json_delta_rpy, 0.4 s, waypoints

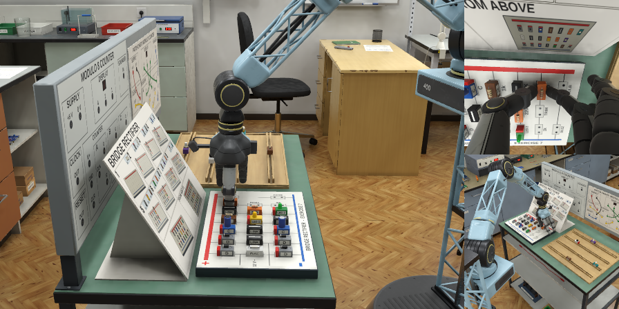R 815 114 50, 1 -4 -100, -28 -96 3, 14, tips 0 -20 174, 30 95 176, 0 18 177, -30 108 170. Camera 1096 1321 630, -22 -91 -35, -97 23 -1

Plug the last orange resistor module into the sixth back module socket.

{"arm": {"position": {"x": 5.0, "y": -21.7, "z": 30.0}, "rotation": {"roll": 0.0, "pitch": 0.0, "yaw": -0.1}, "grip": 0.14, "thumb": {"thumb_x": 0.0, "thumb_y": -4.3, "thumb_z": 0.0}, "index": {"index_x": 0.0, "index_y": 4.0, "index_z": -2.0}, "middle": {"middle_x": 0.0, "middle_y": 5.0, "middle_z": -0.2}, "ring": {"ring_x": 0.0, "ring_y": 1.0, "ring_z": -0.6}}}
